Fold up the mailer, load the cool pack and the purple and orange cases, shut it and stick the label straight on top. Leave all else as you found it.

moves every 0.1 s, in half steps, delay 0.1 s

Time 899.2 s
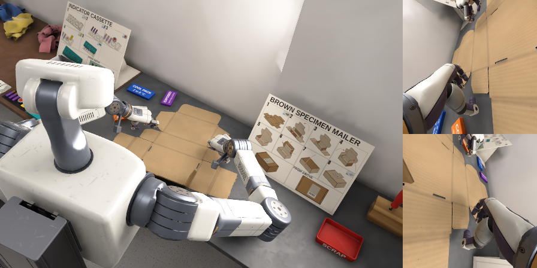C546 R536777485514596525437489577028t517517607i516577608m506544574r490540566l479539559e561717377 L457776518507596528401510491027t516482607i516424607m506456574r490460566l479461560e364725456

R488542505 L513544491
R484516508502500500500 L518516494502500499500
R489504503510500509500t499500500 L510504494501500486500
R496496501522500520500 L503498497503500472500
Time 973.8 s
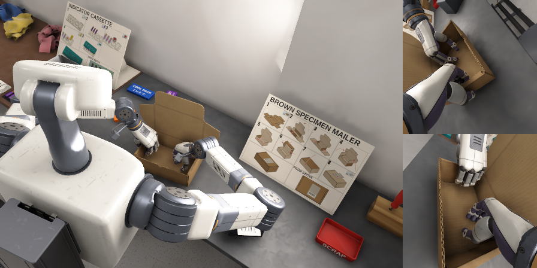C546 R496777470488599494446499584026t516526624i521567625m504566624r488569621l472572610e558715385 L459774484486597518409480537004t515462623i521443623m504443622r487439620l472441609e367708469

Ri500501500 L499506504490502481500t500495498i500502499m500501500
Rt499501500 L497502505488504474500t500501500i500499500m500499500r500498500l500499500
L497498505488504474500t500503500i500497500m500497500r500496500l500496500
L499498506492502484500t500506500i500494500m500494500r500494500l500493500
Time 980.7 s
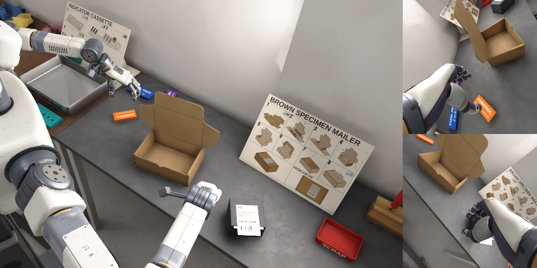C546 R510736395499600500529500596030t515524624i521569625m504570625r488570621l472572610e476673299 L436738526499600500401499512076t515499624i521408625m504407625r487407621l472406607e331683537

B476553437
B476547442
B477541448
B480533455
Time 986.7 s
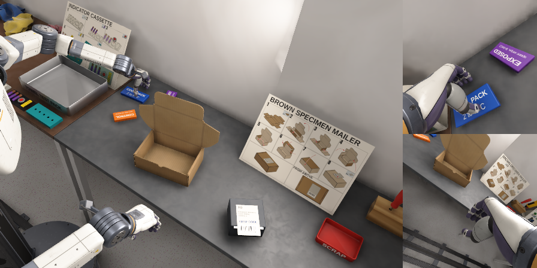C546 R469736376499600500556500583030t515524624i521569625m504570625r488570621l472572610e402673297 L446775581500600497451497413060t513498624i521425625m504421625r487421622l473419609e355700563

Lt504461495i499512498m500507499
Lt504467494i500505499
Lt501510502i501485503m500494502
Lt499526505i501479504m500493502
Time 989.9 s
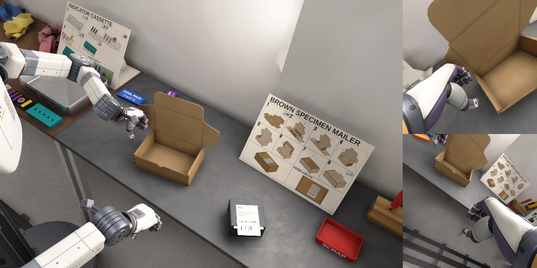C546 R469736376499600500556501583030t515524624i521569625m504570625r488570621l472572610e402673297 L457750485507600495448500414048t515485625i521422625m504422625r487421622l473419609e392714537

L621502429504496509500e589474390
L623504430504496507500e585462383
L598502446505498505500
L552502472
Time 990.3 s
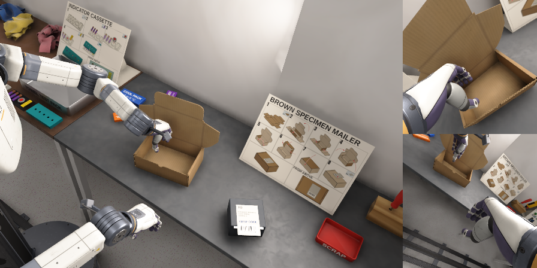C546 R469736376499600500556500583030t515524624i521569625m504570625r488570621l472572610e402673297 L481751472500600499451499413048t515485625i521422625m504422625r487421622l473419609e411710515

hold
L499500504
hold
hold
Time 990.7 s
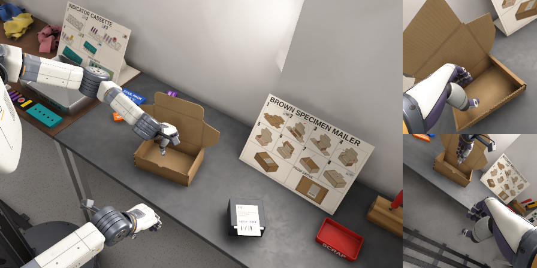C546 R469736377499600500556500583030t515524624i521569625m504570625r488570621l472572610e402673297 L484751470500600500451500413048t515485625i521422625m504422625r487421622l473419609e414707508

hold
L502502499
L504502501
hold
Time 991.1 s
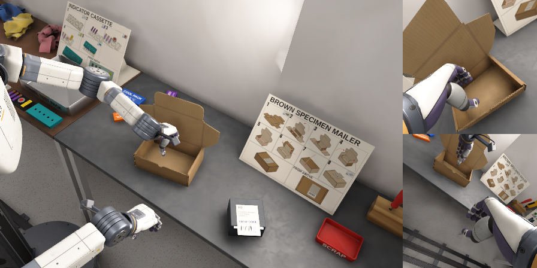C546 R469736376499600500556500583030t515524624i521569625m504570625r488570621l472572610e402673297 L485751469500600500451500413048t515485625i521422625m504422625r487421622l473419609e414708508

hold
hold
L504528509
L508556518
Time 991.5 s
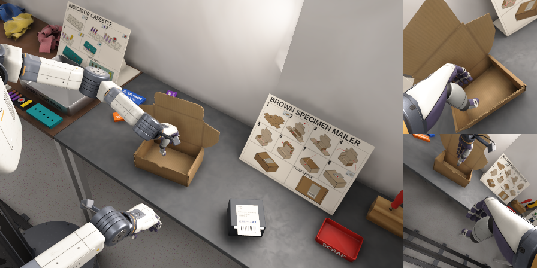C546 R469736376499600500556500583030t515524624i521569625m504570625r488570621l472572610e402673297 L485751470500600500450500413048t515485625i521422625m504422625r487421622l473419609e414708508

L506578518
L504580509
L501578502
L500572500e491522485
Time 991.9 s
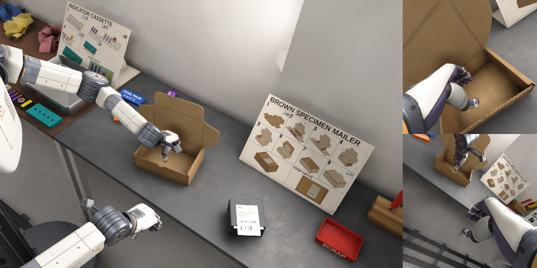C546 R469736377499600500556500583030t515524624i521569625m504570625r488570621l472572610e402673297 L486766473500600500450500413048t515485625i521422625m504422625r487421622l473419609e412713507

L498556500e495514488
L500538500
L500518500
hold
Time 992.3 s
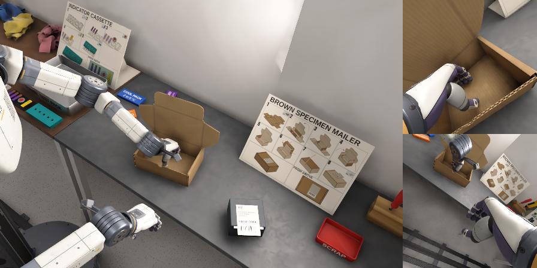C546 R469736376499600500556500583030t515524624i521569625m504570625r488570621l472572610e402673297 L486776473500600500451500413048t515485625i521422625m504422625r487421622l473419609e410716504

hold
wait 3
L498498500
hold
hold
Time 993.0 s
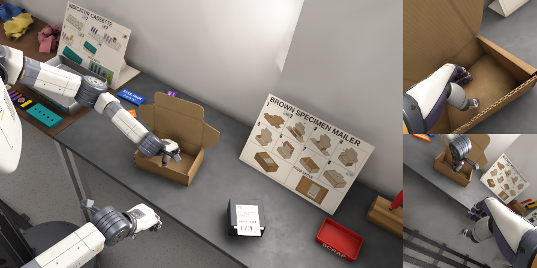C546 R469736376499600500556500583030t515524624i521569625m504570625r488570621l472572610e402673297 L486776473500600500450500413048t515485625i521422625m504422625r487421622l473419609e410716504

hold
Lt500506500i500494500m500494500r500494500l500494500
Lt500509500i500491500m500491500r500491500l500490499
hold
Lm500495500
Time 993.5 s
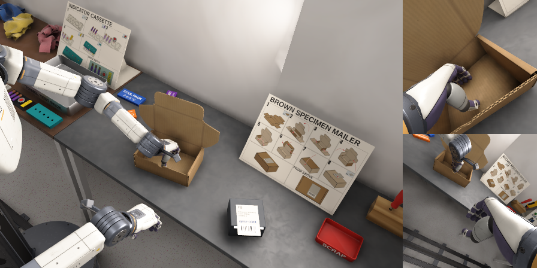C546 R469736376499600500556500583030t515524624i521569625m504570625r488570621l472572610e402673297 L486776473500600500451500413061t515491625i521415625m504415625r487414622l472412609e410716504

Ll500499500
Lr500499500
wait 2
L500494500
L500464500
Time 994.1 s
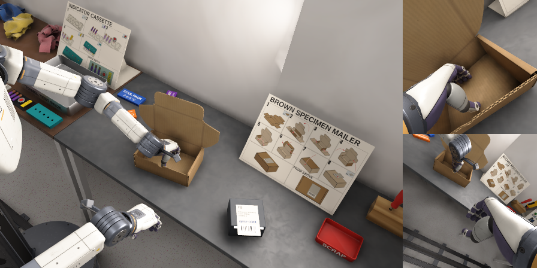C546 R469736376499600500556500583030t515524624i521569625m504570625r488570621l472572610e402673297 L486776473500600500451500413066t515494625i521413625m504412625r487412622l472409609e410716504

L500430502
L494410500
L484408498e510470525
L458416496e502478533
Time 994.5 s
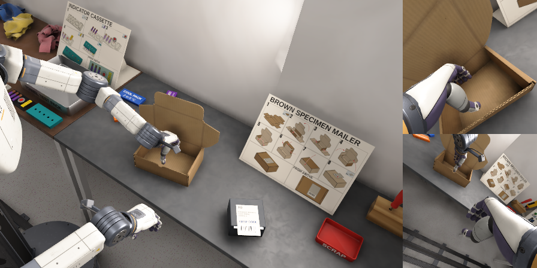C546 R469736376499600500556500583030t515524624i521569625m504570625r488570621l472572610e402673297 L485763473500600500450500413066t515494625i521413625m504412625r487412622l472409609e411713507

L434426500500504500500e493478552
L410452521500512502500e476482581
L398476545500518502500e454490600
L387494562500522502500e431500611
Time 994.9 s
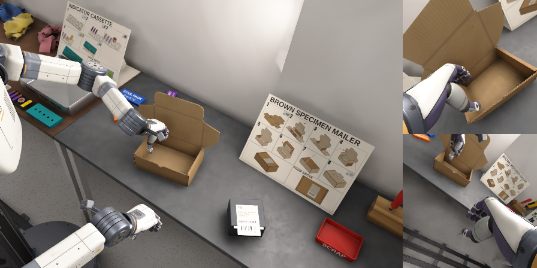C546 R469736376499600500556500583030t515524624i521569625m504570625r488570621l472572610e402673297 L471750474501600500446500416066t515494625i521413625m504412625r487412622l472410609e410709518

L386500568500526502500e417500609
L385502570500528502500e407494609
L387504571500528502500e398484604
L400502572500528502500e391474596
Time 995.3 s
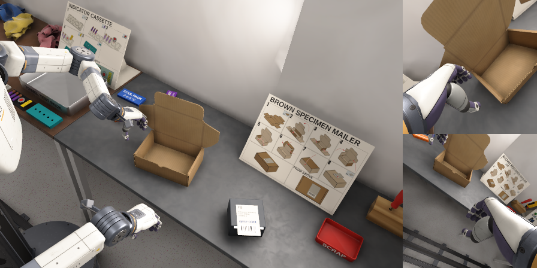C546 R469736376499600500556500583030t515524624i521569625m504570625r488570621l472572610e402673297 L449749488501600500432500427066t515494625i521413625m504412625r487412622l472410609e394708540

L415502576500528502500e384462591
L447502581500530502500e385454578
L481502586500534500500e389450565
L520502594500538500500
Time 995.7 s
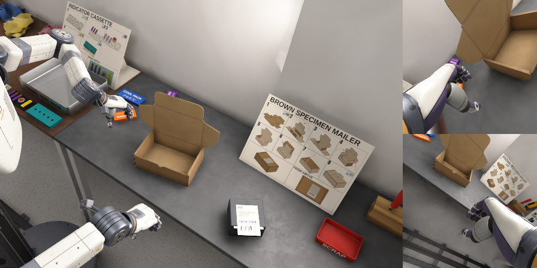C546 R469736376499600500556500583030t515524624i521569625m504570625r488570621l472572610e402673297 L434750503500600499419500442066t515494625i521413625m504412625r487412622l472410609e372701558

L547500599500540500500
L569498604500540500500
L579498604500540500500
L583498605500540498500
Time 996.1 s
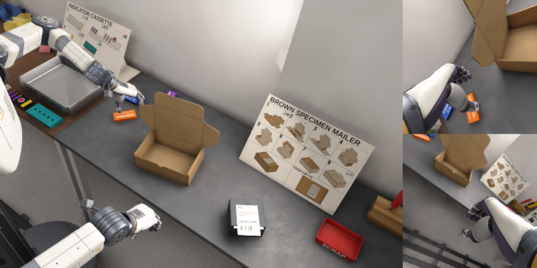C546 R469736376499600500556500583030t515524624i521569625m504570625r488570621l472572610e402673297 L443750523499600500406499467066t515494625i521413625m504412625r487412622l472410609e356691566

L581500605499542498500
L580500607499542498500
L582500607499542498500
L583500605500540498500
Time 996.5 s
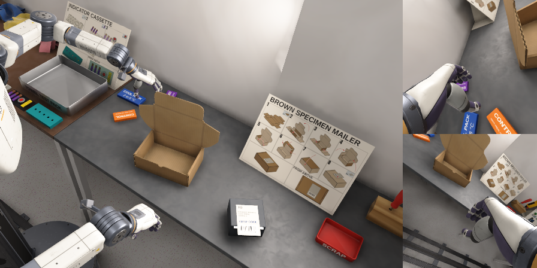C546 R469736376499600500556500583030t515524624i521569625m504570625r488570621l472572610e402673297 L459750544499600500400499495066t515494625i521413625m504412625r487412622l472410609e356688567

L584500601500540498500
L574500593500536498500
L564500582500534498500
L551500567502528499500
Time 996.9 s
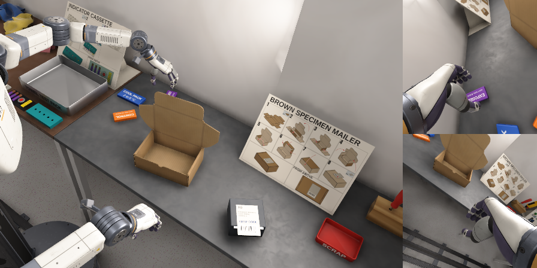C546 R469736376499600500556500583030t515524624i521569625m504570625r488570621l472572610e402673297 L475750564499600499402500521066t515494625i521413625m504412625r487412622l472410609e369690563

L530500536502516499500
hold
hold
hold
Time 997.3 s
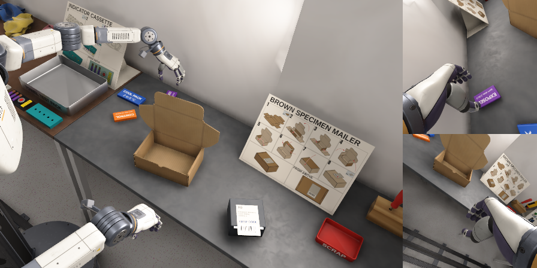C546 R469736376499600500556500583030t515524624i521569625m504570625r488570621l472572610e402673297 L480750570500600500405500531066t515494625i521413625m504412625r487412622l472410609e381692557

L500500502500500500500
hold
L494502500500492500500t500505500i500495500m500496500r500495500l500496499
L465504501500470500500e442482533
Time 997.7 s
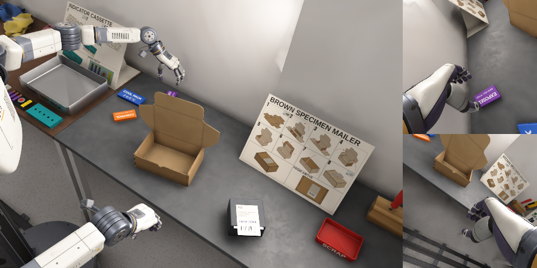C546 R469736376499600500556500583030t515524624i521569625m504570625r488570621l472572610e402673297 L480750571500600500405500531067t515494625i521413625m504412625r487412622l472409609e381692557

L437508503500448500500e408474547
L421508501500436500500r500499500
L422508497500434500500m500499500
L426508498498434500500
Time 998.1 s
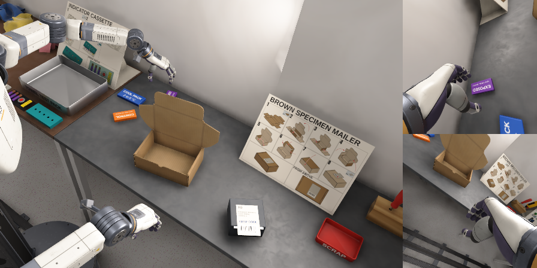C546 R469736376499600500556500583030t515524624i521569625m504570625r488570621l472572610e402673297 L468751571500600500400500496075t515499625i521408625m504408625r487407622l473407608e366687564

L428510498498434500500
L428510500500434500500
L428508500500434500500
L426510500500434500500
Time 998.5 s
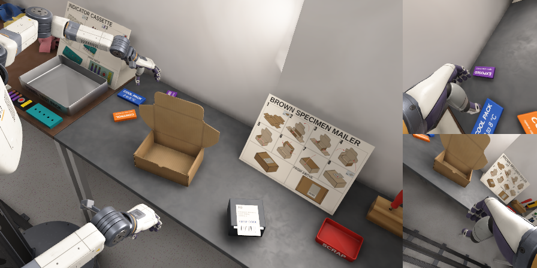C546 R469736376499600500556500583030t515524624i521569625m504570625r488570621l472572610e402673297 L453753571500600500412500453076t515499625i521408625m504408625r487407622l473407608e352684568

L430512501500438502500
L438518501500444502500
L450530502500452502500
L465556501500468502500
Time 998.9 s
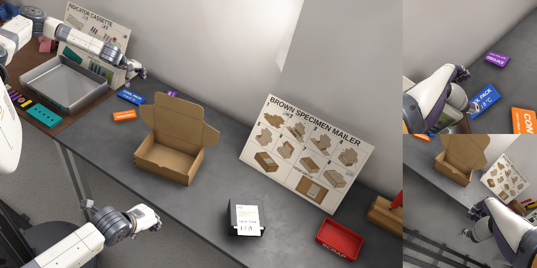C546 R469736376499600500556500583030t515524624i521569625m504570625r488570621l472572610e402673297 L439756571500600500438500421076t515499625i521408625m504408625r487407622l473407608e345684568

L480566499500482500500
L492546500500492500500
hold
hold
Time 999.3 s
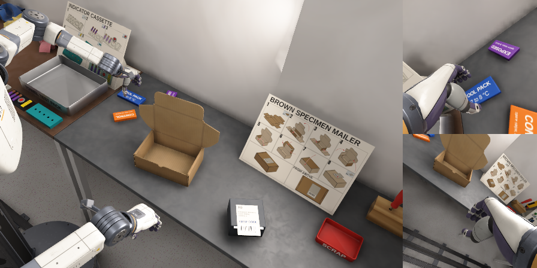C546 R469736376499600500556500583030t515524624i521569625m504570625r488570621l472572610e402673297 L436766571500600500448500415076t515499625i521408625m504408625r487407622l473407608e346688568

L498500500
hold
hold
hold
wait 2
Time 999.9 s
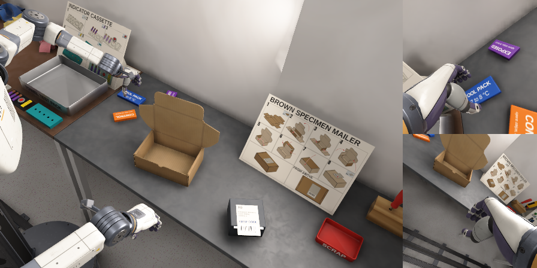C546 R469736376499600500556500583030t515524624i521569625m504570625r488570621l472572610e402673297 L436766571500600500448500415076t515499625i521408625m504408625r487407622l473407608e346688568

L498526500500498500500
L498552500500496500500
L499562498e520522493
L500552498500498500500e518516494
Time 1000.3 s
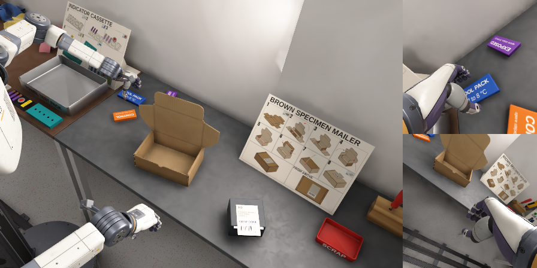C546 R469736376499600500556500583030t515524624i521569625m504570625r488570621l472572610e402673297 L435772570500600500449500414076t515499625i521408625m504408625r487407622l473407608e347690567

L500530500
L500512498
hold
L500500500
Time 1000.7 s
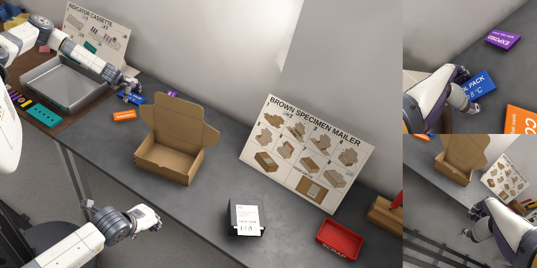C546 R469736376499600500556500583030t515524624i521569625m504570625r488570621l472572610e402673297 L435778570500600500450500414076t515499625i521408625m504408625r487407622l473407608e350692566

hold
Lt500489500i500513500m500512500r500512500l500512501
hold
Lt500489500i500511500m500512500r500512500l500506501
Lt500497500i500501500l500502500
Lt500496500i500503500m500501500r500506500l500504500
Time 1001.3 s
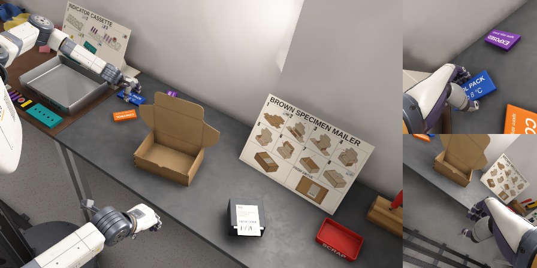C546 R469736376499600500556500583030t515524624i521569625m504570625r488570621l472572610e402673297 L435778570500600500450500413056t515490625i521419625m504419625r487418622l473418609e350692566

Lt501483498i499509499m500503499r500502500
Lt502471495i499515498m500506498r500503499
Lt502468493i499516497m500507498r501504499
Lt501468493i500518497m500510498l500502500
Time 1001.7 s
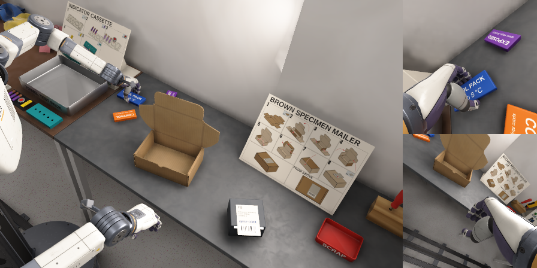C546 R469736376499600500556500583030t515524624i521569625m504570625r488570621l472572610e402673297 L435778570500600500450500413053t516488625i521420625m504420625r487420622l473422609e350692566

Lt500472494i500517497r501504500l500503500
Lt500475496i500515498m501509499r500503500
Lt499479497i500513498m501507499
Lt499483498i500511499m500506499
Lt498486498i500509499m500505499r500502500
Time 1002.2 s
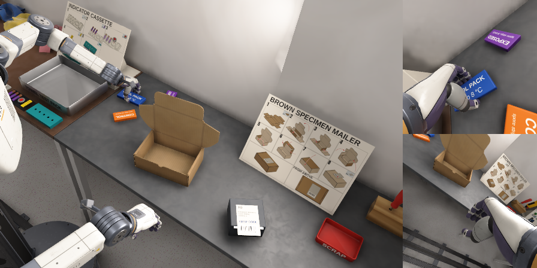C546 R469736376499600500556500583030t515524624i521569625m504570625r488570621l472572610e402673297 L435778570500600500450500413052t516488625i521420625m504420625r487420622l473425609e350692566

L500478500t498488498i500508499m500504499
L500440500t499488499
L500408500t500486498
L499398496t501482498i500509499m500505499
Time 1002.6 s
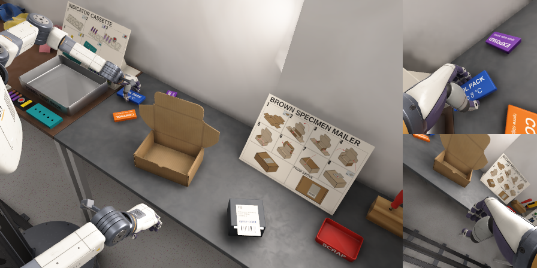C546 R469736377499600500556500583030t515524624i521569625m504570625r488570621l472572610e402673297 L435773571500600500450500413053t514489624i521421625m504420625r487420622l473425609e348690567

L498408485498500500500t501480498i500510499
L496422468m500506499
L492444440497502497500
L489464413497502495500t500482498i499510499
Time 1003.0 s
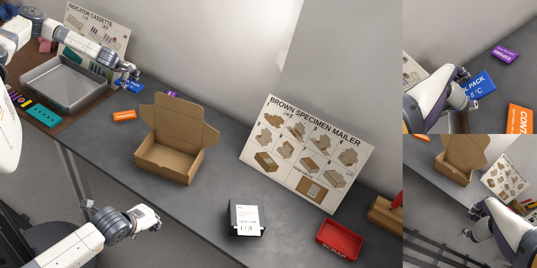C546 R469736376499600500556500583030t515524624i521569625m504570625r488570621l472572610e402673297 L435755567501600499450500413053t515489624i522421625m504420625r487420622l473425609e344684568

L487484389496502493500e513504499
L486494377496502493500t500483498m500505499
L485498370494502492500
L484500368494502492500t500484498i500509499
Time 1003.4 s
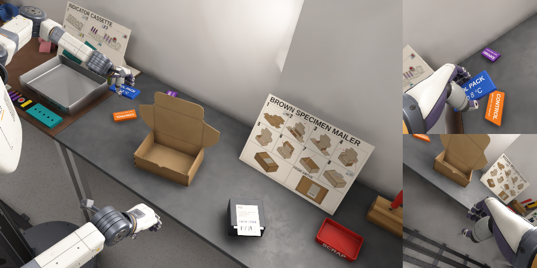C546 R469736376499600500556500583030t515524624i521569625m504570625r488570621l472572610e402673297 L433750547505600497449500414053t515489624i521421625m504420625r487420622l473425609e346685568

L483500372494502492500
L485498372495502495500e567544478
L492498374495502495500e582548469
L509498381e595552458
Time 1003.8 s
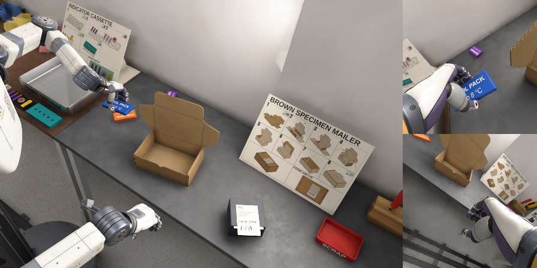C546 R469736376499600500556500583030t515524624i521569625m504570625r488570621l472572610e402673297 L429750521511599493448500415053t515489624i521421625m504420625r487420622l473425609e356693565

L531500392e602554445
L553502404e607546434
L574502418501498504500e607534428
L595502425502498507500e609520420
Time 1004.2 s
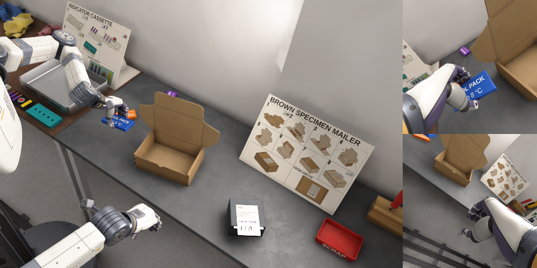C546 R469736376499600500556500583030t515524624i521569625m504570625r488570621l472572610e402673297 L435750499512599492447500415053t515489624i521421625m504420625r487420622l473425609e377703555

L610500433504498507500e604508413
L616500434506496508500e597502409
L615500436504496507500e590494403
L615500436504496507500e583486401
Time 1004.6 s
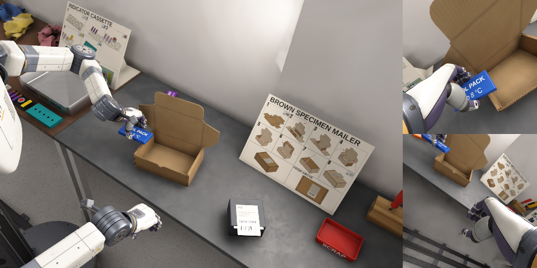C546 R469736376499600500556500583030t515524624i521569625m504570625r488570621l472572610e402673297 L456750485507600495449499414053t515489624i521421625m504420625r487420622l473425609e398706537

L617500437504496507500
L617502437504496507500
L591502451505498505500
L548500475
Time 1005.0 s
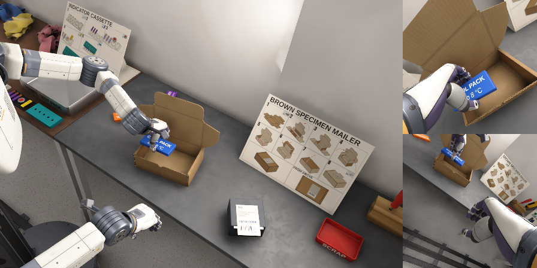C546 R469736376499600500556501583030t515524624i521569625m504570625r488570621l472572610e402673297 L479751472501600498452499412053t515489624i521421625m504420625r487420622l473425609e414703516

hold
hold
hold
L505526514
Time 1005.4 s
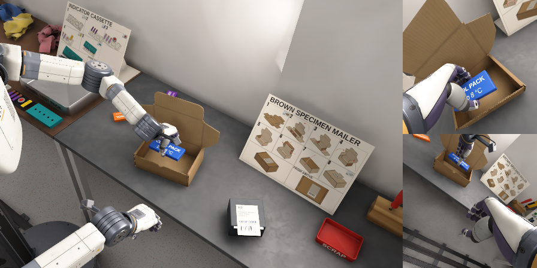C546 R469736376499600500556500583030t515524624i521569625m504570625r488570621l472572610e402673297 L484751469500600500452500412053t515489624i521421625m504420625r487420622l473425609e417701509

L511554523
L509576523
L505578514e489526493
L501578504e491524487
